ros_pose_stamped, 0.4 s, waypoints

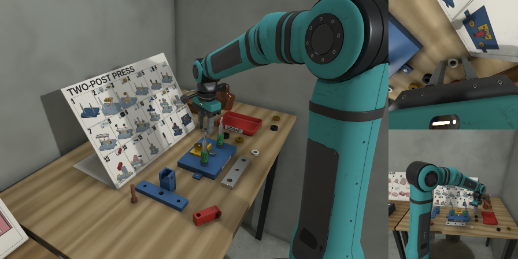R 415 -490 13, 0 0 -100, 76 -64 0, 40. Camera 245 383 530, 20 -84 -51, -97 -24 1
pose: {position: {x: 0.4146, y: -0.4900, z: 0.0134}, orientation: {x: -0.907, y: -0.422, z: 0.001, w: 0.000}}
gripper: {position: 0.0399}

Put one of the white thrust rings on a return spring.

pose: {position: {x: 0.4145, y: -0.4901, z: 0.0132}, orientation: {x: -0.907, y: -0.421, z: 0.000, w: 0.000}}
gripper: {position: 0.0000}
